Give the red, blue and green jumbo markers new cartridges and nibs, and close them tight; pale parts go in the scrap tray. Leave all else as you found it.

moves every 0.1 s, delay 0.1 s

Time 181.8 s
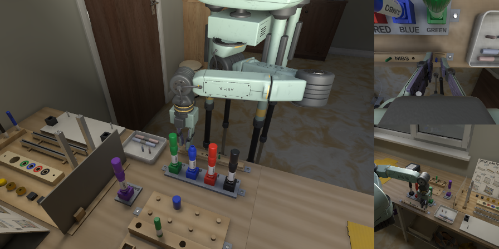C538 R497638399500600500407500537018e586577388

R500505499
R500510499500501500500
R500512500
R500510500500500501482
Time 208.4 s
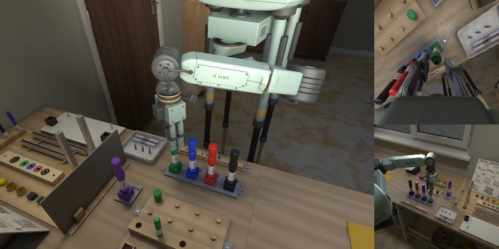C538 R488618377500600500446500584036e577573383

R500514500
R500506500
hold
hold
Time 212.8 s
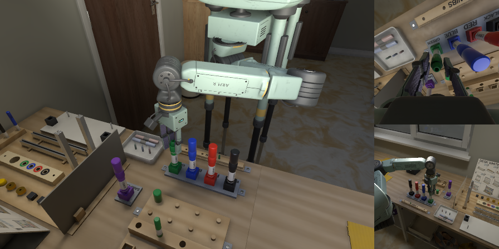C538 R488621377500600500555500416032e577574383

R500500500500559500500e500497501
R500500500499558500500
R500500500499558500500e500500500
R500500500500559500500e500500500
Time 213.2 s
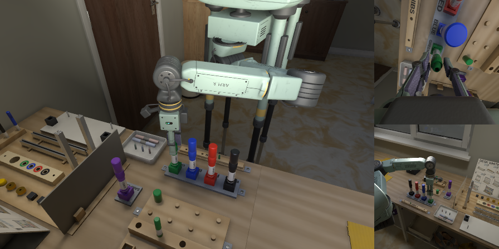C538 R488621377500600499461499408032e577574383

R500500500500557500500e499500500
R500500500500558500500e500497501
R500500500500558500500
R500500500500557500500e500499500
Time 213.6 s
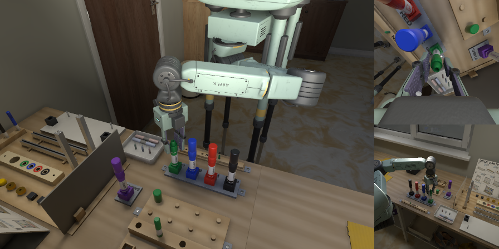C538 R488621378500600500409500459032e577575383

R500501500500558500500e499499500
R500500500499558500500e499503499
R500500500499558500500e500498501
R500500500500557500500
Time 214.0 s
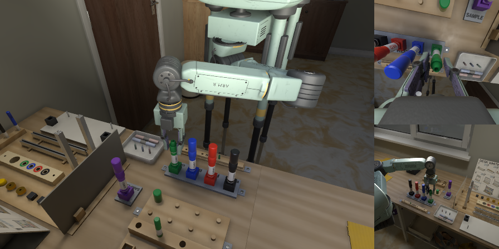C538 R488621377500600499415500552032e577574383

R500499500500555500468e497509497
R500500500500536500500
R500500500499516500500
R500500500500505500500
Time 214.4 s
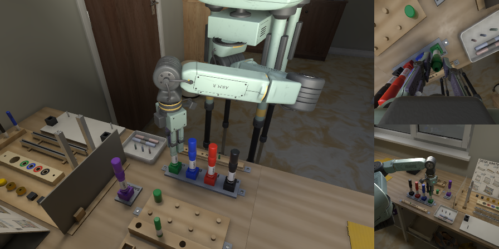C538 R488621378500600500445500584024e577577383

hold
hold
hold
hold
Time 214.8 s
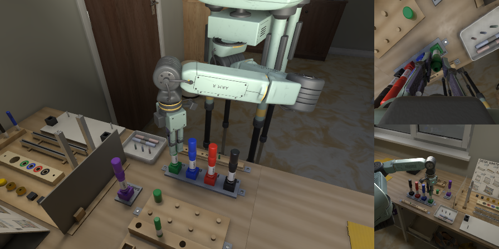C538 R488621378500600500446500584023e577578383

R500500500500476500500
R499499500500452500500
R500499500500443500500
R500499500500442500500
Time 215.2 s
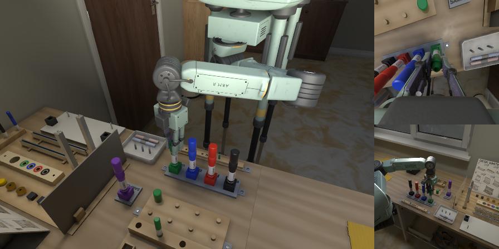C538 R488621378500600500410500544023e577573384

R500499500500441500500e502479507
R500499500500442500500
R500499500500442501500
R500499500500442501500e501488505
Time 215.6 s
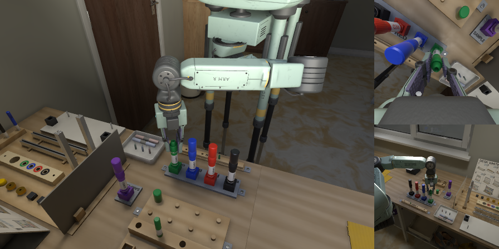C538 R488621377500600500408500461023e578564387

R500499500500441501500e501494503
R499500500500443501500e500500500
R499500500500441501500e501501500
R499500500500441501500e501503499
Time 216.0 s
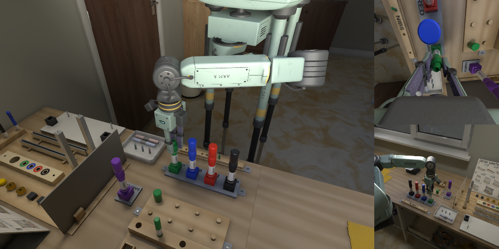C538 R488621377500600500480500402023e578562387

R500500500500441501500e501500501
R499500500500441501500e501497502
R499500500500442501500e501501500
R499500500500441501500e501501500
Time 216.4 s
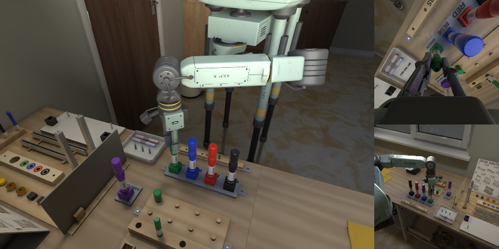C538 R488621378500600500553500415023e578562387

R500500500500442501500e501503500
R500500500500441501500e502501501
R499500500500442501500e501504499
R499500500500442500500
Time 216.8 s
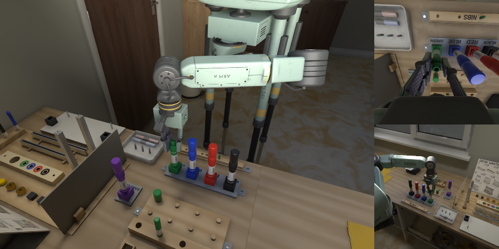C538 R488621378500600500599500485023e578563387

R499500500500442500500e500500500
R500500500499442501500e501500501
R500500500500443501500e501505499
R499500500500445500510e501500500
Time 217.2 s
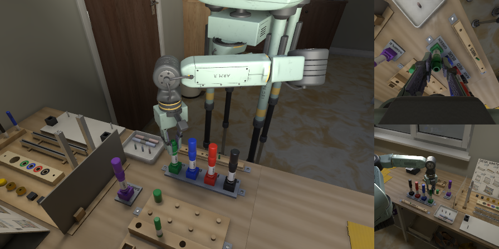C538 R488621378500600500569500572023e578562388

R499500500500462500509
R500500500499486500500
R501500500500519500500
R500500500500545500500
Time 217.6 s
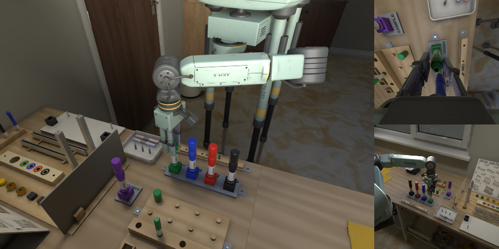C538 R488621378500600500561500579032e578562388

R500500500500556500500
R500500500500558500500e500523492
R500500500500558500500
R500501500500559500500
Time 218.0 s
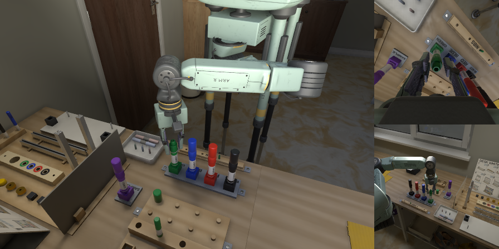C538 R488621378500600500600500508032e578571384

R500500500500559500500e498512496
R500500500500558500500e499502499
R500500500499559500500
R500500500499558500500e500497501
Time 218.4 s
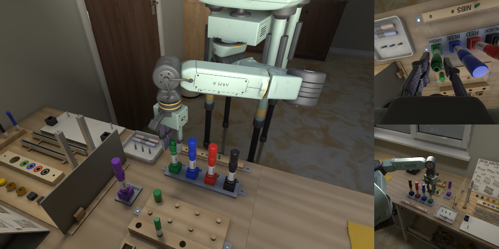C538 R488621378500600500570500429032e577575383

R500500500500558500500e500497501
R500500500500557500500e499500500
R500500500500558500500e500500500
R500500500500558500500
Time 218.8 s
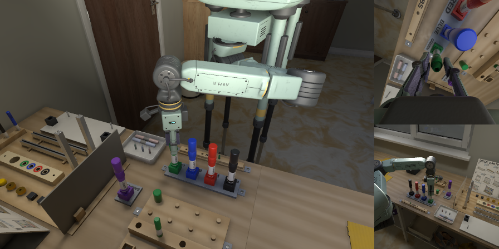C538 R488621378500600500493500400032e577574384

R500500500500559500500e499499500
R500501500500558500500e500497501
R500500500499558500500
R500500500500559500500e499499500
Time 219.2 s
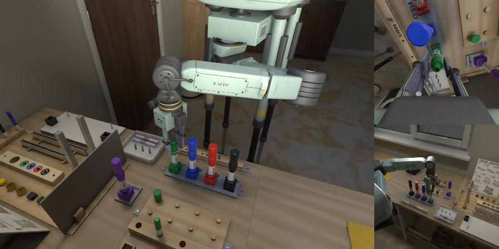C538 R488621378500600500420500440032e577575383

R500500500500559500500
R500499500499558500500e501497501
R500500500500558500500e500496501
R500500500500558499500
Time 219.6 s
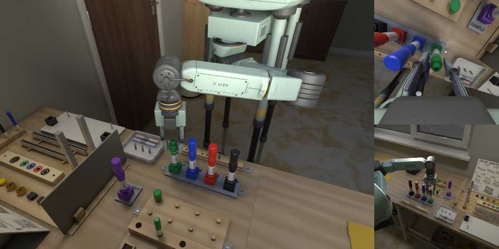C538 R488621377500600500406500533032e577574384

R500500500500558500500e500500500
R500501500500555500468e501497501
R501500500499537500500
R500500500500517500500
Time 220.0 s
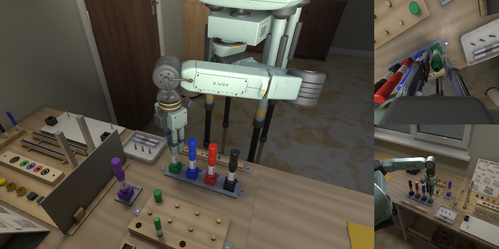C538 R488621378500600500443500582027e577575383

hold
hold
hold
hold
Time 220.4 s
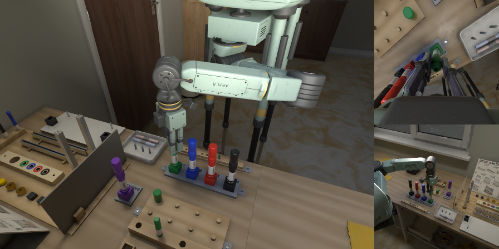C538 R488621378500600500446500584023e577575383

R500500500500476500500
R500499500500452500500
R500499500500444500500
R500499500500442500500
